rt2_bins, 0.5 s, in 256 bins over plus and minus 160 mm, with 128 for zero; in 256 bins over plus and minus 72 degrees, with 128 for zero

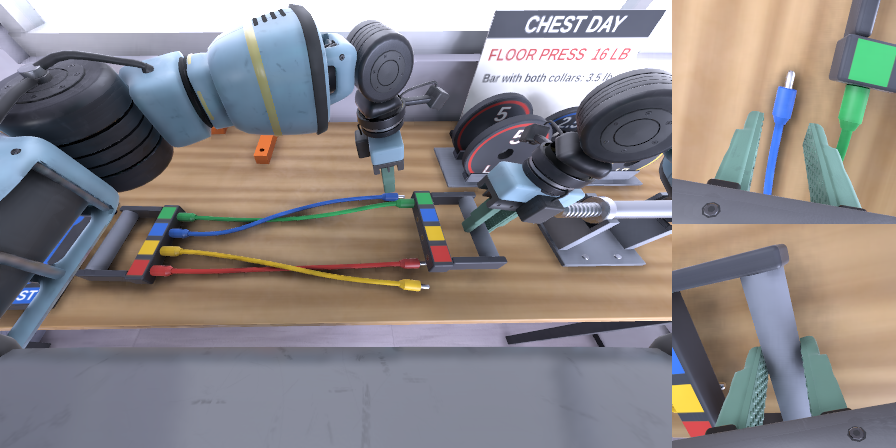R 428 -253 54, 0 19 -98, 2 -98 -19, 26. L 530 -103 65, 0 -26 -97, -100 0 0, 32. Base. Head 0 57. Camera 216 0 389, 54 0 -84, 0 -100 0

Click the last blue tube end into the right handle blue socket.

0 128 128 128 128 128 128 252 127 119 103 128 128 128 181 128 128 128 128 128
